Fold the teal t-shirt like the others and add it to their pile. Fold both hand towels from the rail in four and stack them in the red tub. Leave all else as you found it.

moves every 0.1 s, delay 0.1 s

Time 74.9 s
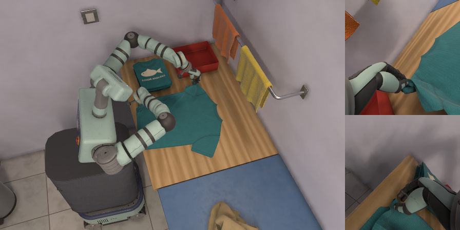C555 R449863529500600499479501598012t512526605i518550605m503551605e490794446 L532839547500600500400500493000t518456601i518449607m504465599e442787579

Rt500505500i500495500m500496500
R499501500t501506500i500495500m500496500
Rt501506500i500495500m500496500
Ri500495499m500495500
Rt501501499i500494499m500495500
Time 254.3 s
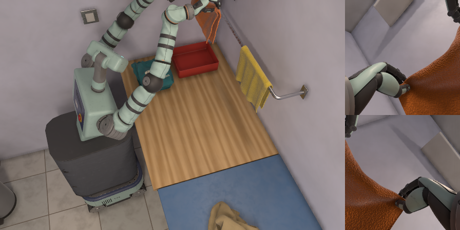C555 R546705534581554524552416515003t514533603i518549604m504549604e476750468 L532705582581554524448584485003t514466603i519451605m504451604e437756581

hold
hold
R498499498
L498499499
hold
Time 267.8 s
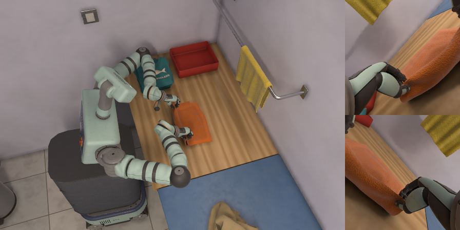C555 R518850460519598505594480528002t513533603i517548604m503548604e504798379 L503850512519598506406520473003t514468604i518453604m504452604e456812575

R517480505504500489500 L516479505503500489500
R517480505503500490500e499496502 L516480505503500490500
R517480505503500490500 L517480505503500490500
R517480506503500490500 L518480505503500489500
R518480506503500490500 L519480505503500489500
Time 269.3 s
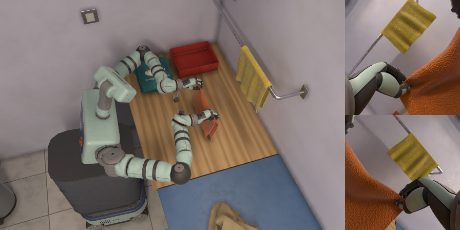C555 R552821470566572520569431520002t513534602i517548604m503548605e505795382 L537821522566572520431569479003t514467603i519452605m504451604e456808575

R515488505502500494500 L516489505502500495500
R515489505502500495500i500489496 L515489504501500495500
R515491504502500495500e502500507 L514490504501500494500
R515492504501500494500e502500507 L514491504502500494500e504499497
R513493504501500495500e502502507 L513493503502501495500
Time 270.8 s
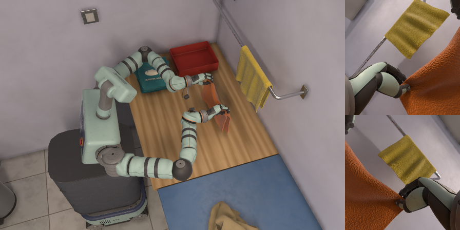C555 R565815474576562522559421518002t513535603i518549605m503549605e506796387 L550815526575562522441579483003t514467603i519451605m504451604e459808573

hold
hold
hold
hold
hold
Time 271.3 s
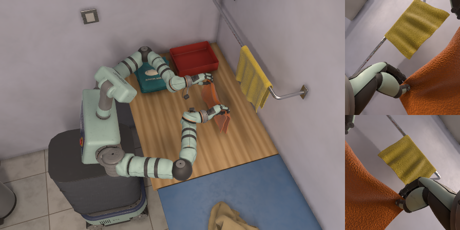C555 R565815474576562522559421518002t513535603i518549605m503549605e506796387 L550815526575562522441579483003t514467603i519451605m504451604e459808573

hold
hold
hold
hold
hold
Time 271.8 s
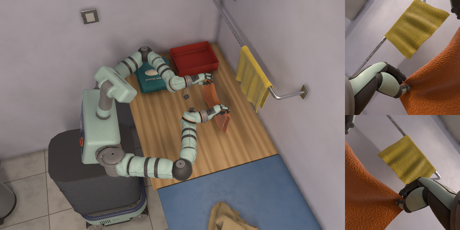C555 R565815474576562522559421518002t513535603i518549605m503549605e506796387 L550815525575562522441579483003t514467603i519451605m504451604e459808573

hold
hold
hold
hold
hold
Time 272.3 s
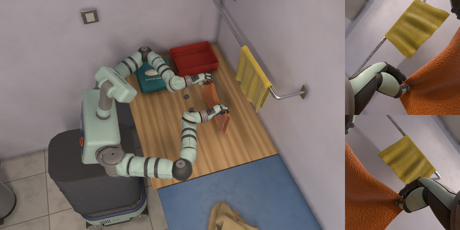C555 R565815474576562522559421518002t513535603i518549605m503549605e506796387 L550815525575562522441579483003t514467603i519451605m504451604e459808573

hold
hold
hold
hold
hold
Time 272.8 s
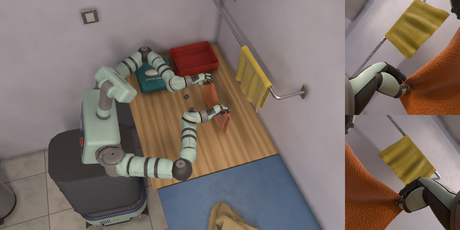C555 R565815474576562522559421518002t513535603i518549605m503549605e506796387 L550815525575562522441579483003t514467603i519451605m504451604e459808573

hold
hold
hold
hold
hold
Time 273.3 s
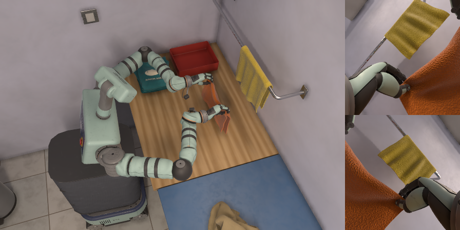C555 R565815474576562522559421518002t513535603i518549605m503549605e506796387 L550815525575562522441579483003t514467603i519451605m504451604e459808573

hold
hold
hold
hold
R495500498500500502500 L495500498499500502500
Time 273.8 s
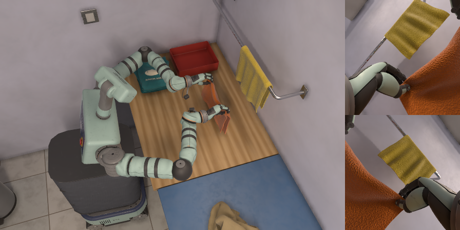C555 R565815474576562522559421518002t513535603i518549605m503549605e506796387 L550815525575562522441579483003t514467603i519451605m504451604e459808573

R492502497499500505500 L492502497499500505500
R491502497498500506500 L491502497499500506500
R490502497498500506500 L490502497498500505500
R490503497498500506500 L490503497498500505500
R489502497498500506500 L490503497498500506500
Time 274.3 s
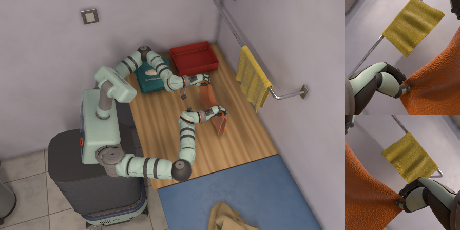C555 R561817473569569520566428520002t513534603i518549605m503549605e506795385 L546817524570569520434573481003t514467603i519452605m504451604e458807573

R489501497498500507500 L489502496498500507500
R489501496498500508500 L488501496497500508500
R488501496498500508500 L488500496497499509500
R487501496497500508500 L487500496498500509500e500492499
R486501496497500509500 L487501495498500509500e499493501
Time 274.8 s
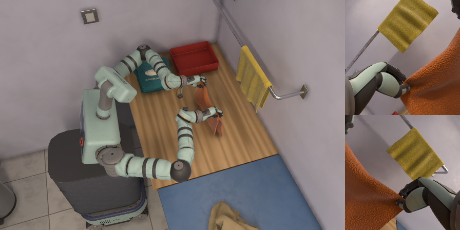C555 R555819471559579517576438522002t513534603i518548605m503548605e505792384 L540819522559579517424561477003t514467603i519452605m504451604e458805574

R486501496497500509500 L487501496497500509500e500494499
R488502495497500510500 L487502496497500510500e500494499
R488503496497500510500m501494498 L488503496497500510500
R487503496497500510500 L488503496497500510500
R487504496497500510500 L488503496497500510500
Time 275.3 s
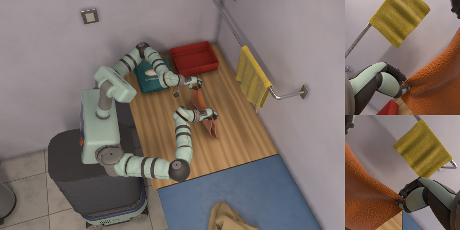C555 R548822469544589513585454525002t513534603i518548605m503548605e503788383 L533822520544589513415545475003t514467603i519452604m504452604e457801574

R488504496497500510500 L488504496497500510500
R489503497497500510500e498492500 L488504496497500510500
R493501498e499495502 L492501497498500506500
L497499499
R499499499
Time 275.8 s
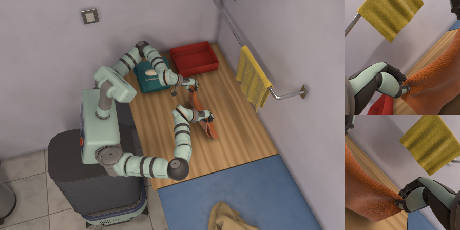C555 R543824468530595509591468527002t514534603i518548605m503548605e502785382 L528824519530595508409531473003t514468604i519453604m504452604e457799574

hold
hold
hold
hold
hold
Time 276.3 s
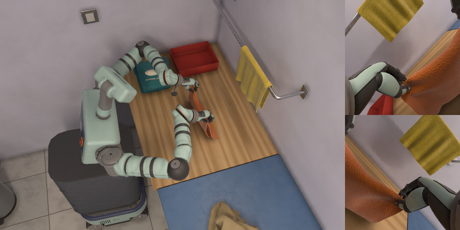C555 R543824468530595509591468527002t514534603i518548605m503548605e502785382 L528824519530595508409531473003t514468604i519453604m504452604e457799574

hold
hold
hold
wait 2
R493504498499500501500 L493504498500500501500
R488509496499500502500 L488509496500500502500
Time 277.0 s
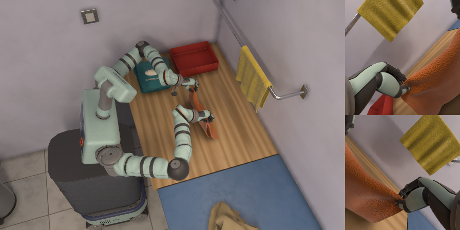C555 R542824468530595509591469527002t514534603i518548605m503548605e502785382 L527825519530595508409531473003t514468604i519453604m504452604e457799574

R487511495500500502500 L487511496499500502500
R486512496500500502500 L486512496499500502500
R486512496499500503500 L486512495499500502500
R486513496 L486512495500500502500
R486514496499500502500 L486514495500500502500
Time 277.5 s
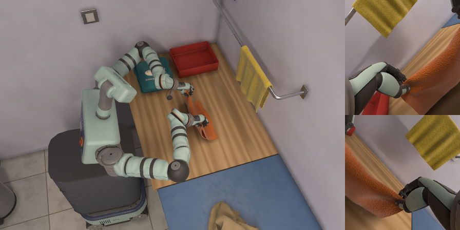C555 R535832465526596508592473527002t514533603i518548605m503548605e502786381 L520832517526596507408527473003t514468604i518453604m504452604e455800575

R485514495499500502500 L486515495499500503500
R485515495500500502500 L486514495
R485516496500500503500 L485515495499500502500
R485516496499500503500 L485517495499500503500
R486517495499500502500 L485517496
